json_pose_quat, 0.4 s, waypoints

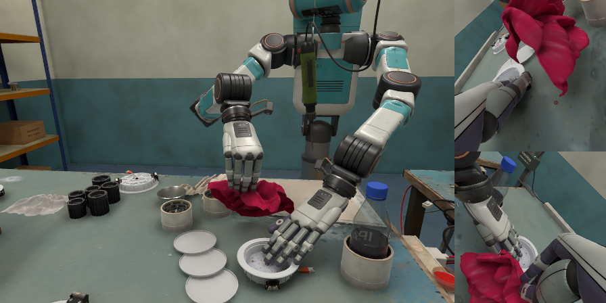R 617 -251 897, 0 0 -100, 95 30 0, 0, tips 14 42 123, 21 53 121, 3 50 124, -13 47 120, -28 61 108. L 661 -133 775, 1 -1 -100, -58 82 -1, 26, tips 56 -104 74, 26 -140 92, 5 -150 97, -17 -142 92, -40 -121 81. Camera 1183 -225 1148, -95 -12 -30, -13 99 -1
{"right": {"position": [0.617, -0.251, 0.897], "rotation": [0.000, 0.590, 0.807, -0.001], "gripper": 0.000, "thumb": [0.014, 0.042, 0.123], "index": [0.021, 0.053, 0.121], "middle": [0.003, 0.050, 0.124], "ring": [-0.013, 0.047, 0.120], "little": [-0.028, 0.061, 0.108]}, "left": {"position": [0.661, -0.133, 0.775], "rotation": [0.006, -0.304, 0.953, -0.006], "gripper": 0.026, "thumb": [0.056, -0.104, 0.074], "index": [0.026, -0.140, 0.092], "middle": [0.005, -0.150, 0.097], "ring": [-0.017, -0.142, 0.092], "little": [-0.040, -0.121, 0.081]}}

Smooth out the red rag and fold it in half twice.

{"right": {"rotation": [0.000, 0.590, 0.808, -0.001], "thumb": [0.017, 0.060, 0.115], "index": [0.021, 0.045, 0.118], "middle": [0.004, 0.043, 0.120]}, "left": {"position": [0.658, -0.132, 0.772], "rotation": [-0.001, -0.304, 0.953, -0.001], "index": [0.027, -0.140, 0.093], "middle": [0.005, -0.149, 0.097], "little": [-0.040, -0.117, 0.084]}}
